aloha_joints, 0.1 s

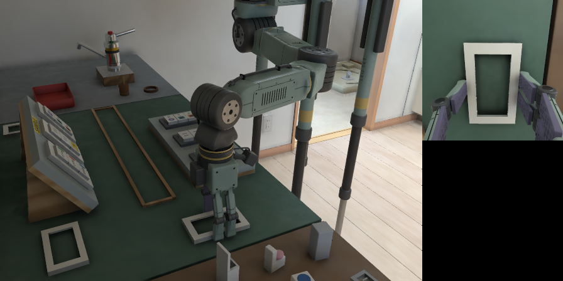R joints -88 89 86 69 -88 -94 20, 605 505 20, 0 0 -100, 3 100 0, 69. Torso joints 610. Base. Camera 891 1087 540, -38 -80 -47, -90 43 0
[-1.532, 1.555, 1.497, 1.213, -1.529, -1.635, 0.352, 0.58, 0.610, 0.000, 0.000, 0.000]

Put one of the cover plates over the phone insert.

[-1.592, 1.573, 1.465, 1.353, -1.550, -1.674, 0.270, 0.48, 0.610, 0.000, 0.000, 0.000]
